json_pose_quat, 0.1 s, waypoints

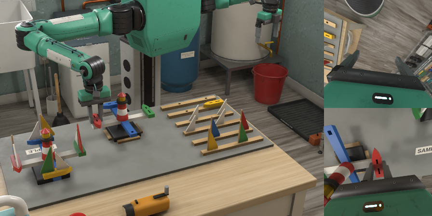R 392 -582 939, 1 0 -100, -25 -97 0, 26. L 470 261 1095, 0 1 -100, 0 100 1, 110. Base. Camera 1748 -1349 1833, -68 55 -48, 62 78 1
{"right": {"position": [0.392, -0.582, 0.939], "rotation": [0.000, -0.992, 0.124, -0.005], "gripper": 0.026}, "left": {"position": [0.470, 0.261, 1.095], "rotation": [0.002, 0.000, -1.000, -0.003], "gripper": 0.110}, "base": [0.000, 0.000, 0.000]}

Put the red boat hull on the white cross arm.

{"right": {"position": [0.392, -0.582, 0.933], "rotation": [0.001, -0.992, 0.126, 0.000], "gripper": 0.000}, "left": {"rotation": [0.000, 0.000, -1.000, -0.001]}, "base": [0.000, 0.000, -0.001]}
